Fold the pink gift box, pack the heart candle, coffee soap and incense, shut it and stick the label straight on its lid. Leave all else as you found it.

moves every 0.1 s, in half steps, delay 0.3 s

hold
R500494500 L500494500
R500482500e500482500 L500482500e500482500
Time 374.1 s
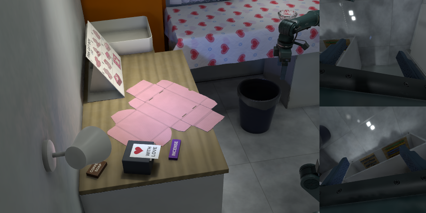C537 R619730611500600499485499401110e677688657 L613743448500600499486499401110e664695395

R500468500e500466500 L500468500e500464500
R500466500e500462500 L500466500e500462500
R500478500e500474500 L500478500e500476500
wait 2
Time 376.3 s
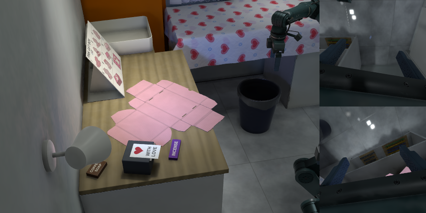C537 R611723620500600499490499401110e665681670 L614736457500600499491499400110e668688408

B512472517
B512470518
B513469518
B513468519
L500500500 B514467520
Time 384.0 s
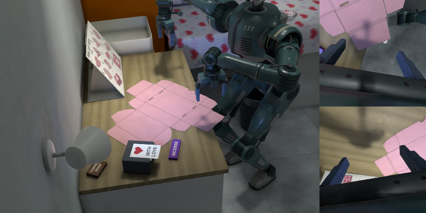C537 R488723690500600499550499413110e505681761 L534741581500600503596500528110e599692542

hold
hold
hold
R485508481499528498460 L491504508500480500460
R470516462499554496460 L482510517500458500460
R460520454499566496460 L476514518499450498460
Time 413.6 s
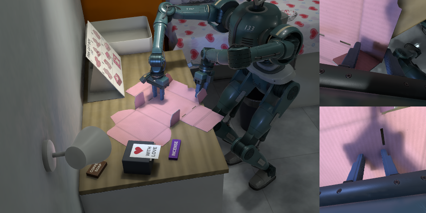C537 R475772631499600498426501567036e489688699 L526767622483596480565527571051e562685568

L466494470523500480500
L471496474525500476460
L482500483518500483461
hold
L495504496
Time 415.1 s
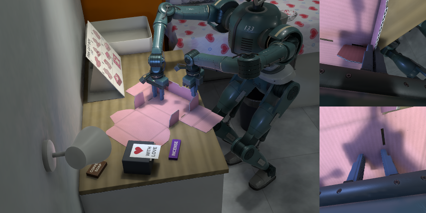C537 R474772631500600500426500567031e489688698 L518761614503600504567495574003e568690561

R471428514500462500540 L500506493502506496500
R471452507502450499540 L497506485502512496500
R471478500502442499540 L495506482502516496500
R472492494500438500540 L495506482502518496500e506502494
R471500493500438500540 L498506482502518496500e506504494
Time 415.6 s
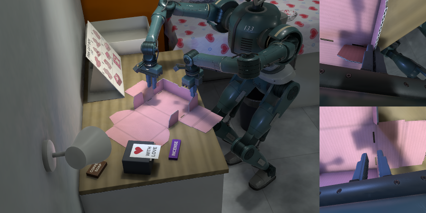C537 R466753632500600499413500550029e490682701 L518761613503600504569495572002e569691560

R472504490503438501540 L498506482502518496500e506504494
R471504488503436501534 L496506483502518496500
R472502490500436500500 L496506483502518496500
R472502490500438500500 L496506483502518496500
R473502492500442500500 L496506483502516496500
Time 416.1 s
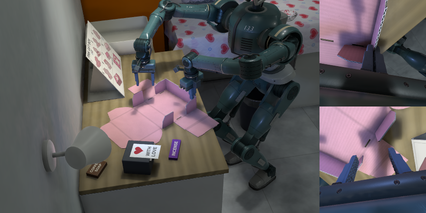C537 R458751630500600500400500495074e490686696 L516761608504600503579495561002e570690559

R484504494500462500500 L498506489502512496500
R494502499
hold
hold
hold
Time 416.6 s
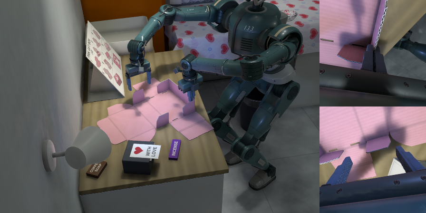C537 R453751628500600500413500451095e490689693 L515761604504600502586495551002e571691558

hold
R500500500
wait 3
R494516492500496500500 L504512502
R488532486500494500500 L506518501
R491544487 L507526503
R496548493 L508532502
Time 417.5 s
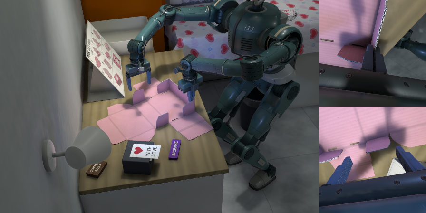C537 R453751628500600500413500451095e490690692 L515761604504600502586495551002e571691558

R498548497
R500542500502498499500
R513524508
R528502517
R532480519501502497500e492468539
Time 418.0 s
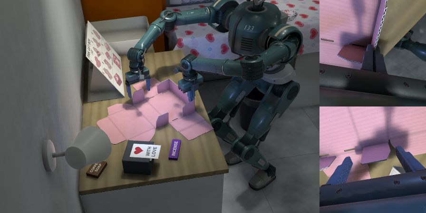C537 R451762626500600500414500449095e491696688 L515761604504600502586496552002e571691558

R533472517504500495500
R534472518504500492500
R539476522504500492500 L506532501
R536478522503500493500
R538486521503500493500
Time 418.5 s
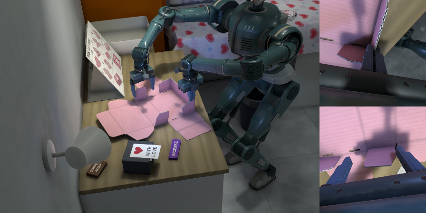C537 R459759631501600501415502448095e489690697 L515761604504600501587496549003e571691558

R534494518 L506532501504496495500
R530502516
R527506516
R526508514
R523512513
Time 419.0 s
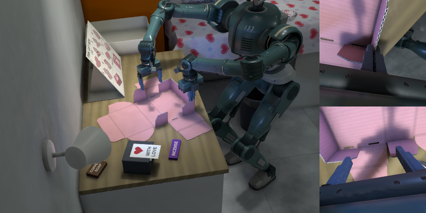C537 R469755637505600503415506448095e488686705 L515761604504600502587496550002e571691558

R520516513
R515524512498500501500
R512536511498500504500
R511540509
R511540509
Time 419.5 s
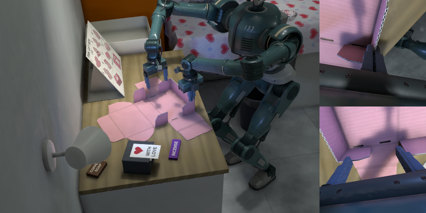C537 R475756640504600502415505448094e488685710 L515761604504600502587496549002e571691558

hold
hold
R505518504
R497496499500500500500
R486478493e504482499
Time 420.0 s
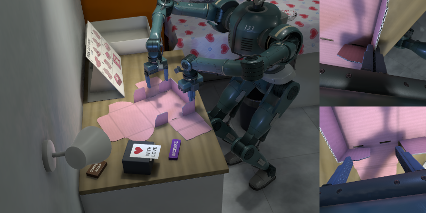C537 R475756640503600501414503449093e488685711 L515761604504600502587496549002e571691558

R467464483496502505500
R437476470499504506500
R410494459501504504500
R405506455499504503500
R417514459498504504500
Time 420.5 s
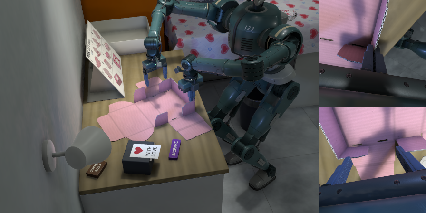C537 R471751638503600500414502449095e489683707 L515761604504600502587496549002e571692558

R449536474
R479554490
R493562497
R500558500
R511536505
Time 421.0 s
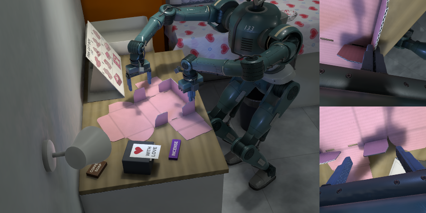C537 R452755629501600500412500452095e490692693 L515761604504600502587496549002e571692558

R519514511
R522500512
R521496510
R521496510
R521494510
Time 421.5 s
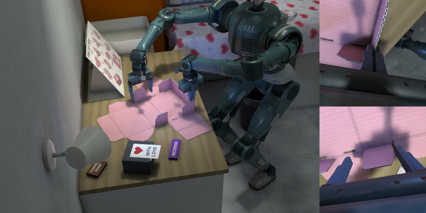C537 R455764631499600499412499452095e489694696 L515761604504600502587496549002e571692558

hold
R509504503
hold
hold
R506504506
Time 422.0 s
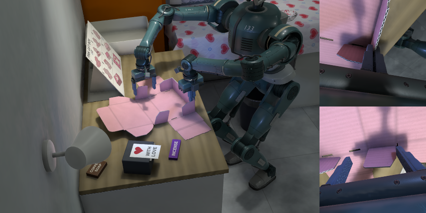C537 R458761633498600499412498452096e488691700 L515761604504600502588495548003e571692558

R508500509
R511498512
R511498512
hold
hold
hold
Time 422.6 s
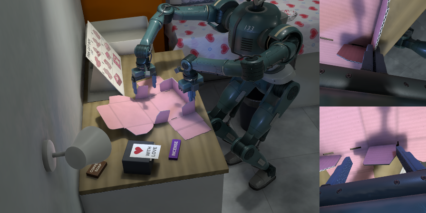C537 R458760634498600498412497453096e488690703 L515761604504600502588495548003e571692558

R514506507504504495500
R522504512504506495500e501488509 L504534499
R527504516503504493500 L504534499502490496500
R530506516 L504536499502488496500
R523510513
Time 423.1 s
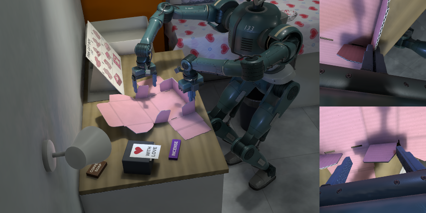C537 R459759635497600499411497454096e488688704 L515761604504600502588495548003e571692558

R514514507
hold
hold
R523506506508500490500
R535496510508500487500
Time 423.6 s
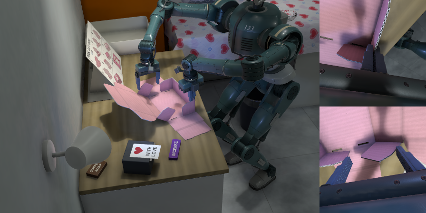C537 R463757637497600498410496456096e488686707 L515761604503600502587496549003e571692558

R542498513507500486500
R542502516507500486500
R540508517508498487500
R534512516507498488500
R529518514
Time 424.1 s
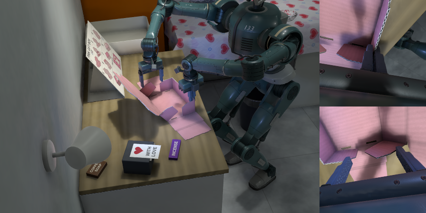C537 R470754639501600500410501456095e488684709 L515761604503600502587496549003e571692558

R525520512
R525524512
R522528512
R518536512501500497500
R509544511500500500500
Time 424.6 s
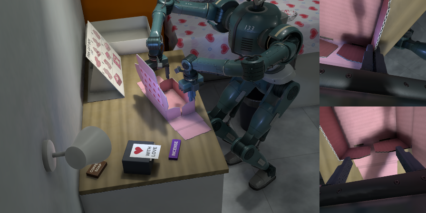C537 R477754643504600502410504456095e488684713 L515761604503600502587496549003e571692558

R509544511503498498500
hold
hold
R506544508 L502520499501496497500
R503544508 L499506498500500500517
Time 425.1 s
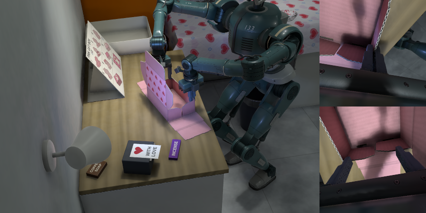C537 R478755643501600499410501456095e488684715 L515761604503600502587496549003e571692558

L497502499
hold
L497502499
R504544509503500498505 L497496499
R503544508 L497470499497496502500
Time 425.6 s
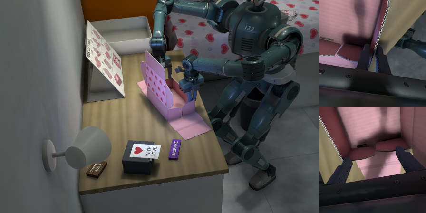C537 R478755643502600500410502456095e488684715 L515762604503600502587497549020e571692557

R502544506 L497446495496488505480
R499544506503502501500 L502452470497466502500
L506474443497444499500
L507490428499434498500e542486472
L510500424501432497500e544488473
